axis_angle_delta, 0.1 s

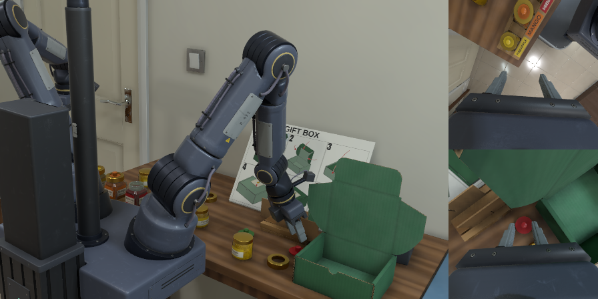R 393 -341 64, 38 -22 -90, -50 -86 0, 36. L 230 399 242, 0 0 -100, -89 -45 0, 70. Base. Camera -708 -857 686, 78 54 -31, 58 -81 4

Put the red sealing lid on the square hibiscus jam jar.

right position: 0.1 -0.2 -1.3
left position: 0.0 0.0 0.0
base: 0.0 0.0 0.0
